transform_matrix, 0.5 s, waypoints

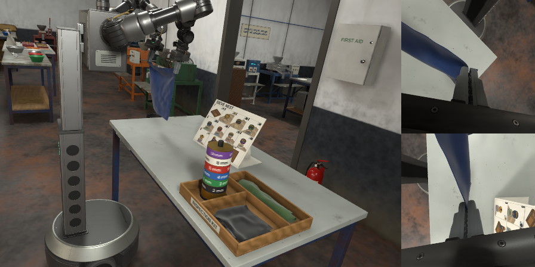R 442 -67 423, -8 23 -97, 95 32 0, 2. L 363 181 449, -33 -11 -94, -55 83 10, 3. Base. Camera -227 -1581 654, 47 81 -34, 88 -46 12
right matrix: -0.312 0.947 -0.076 0.442 0.919 0.321 0.229 -0.067 0.241 0.002 -0.970 0.423; gripper: 0.002
left matrix: -0.766 -0.552 -0.328 0.363 -0.549 0.828 -0.110 0.181 0.333 0.096 -0.938 0.449; gripper: 0.003
base: 0.000 0.000 0.000

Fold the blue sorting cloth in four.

right matrix: -0.312 0.947 -0.076 0.440 0.919 0.321 0.229 -0.069 0.241 0.002 -0.970 0.415; gripper: 0.005
left matrix: -0.581 -0.579 -0.571 0.364 -0.595 0.782 -0.187 0.183 0.555 0.231 -0.799 0.440; gripper: 0.000
